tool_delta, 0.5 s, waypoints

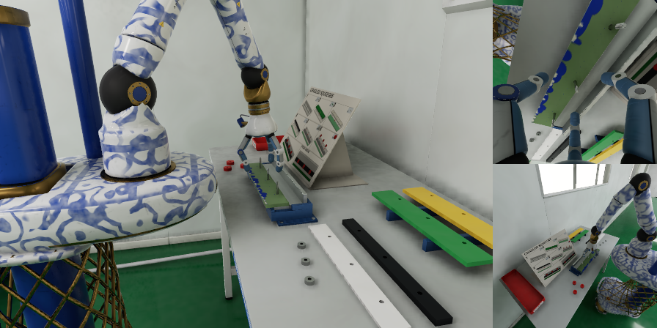R 44 310 964, 9 100 1, 98 -9 16, 90, tips 0 -53 146, 46 27 147, -46 27 147. Base. Camera 406, -1 30 95, 100 4 0

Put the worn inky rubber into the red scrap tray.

R499496543500500500499t500501500i500500500m499500500 B500500500
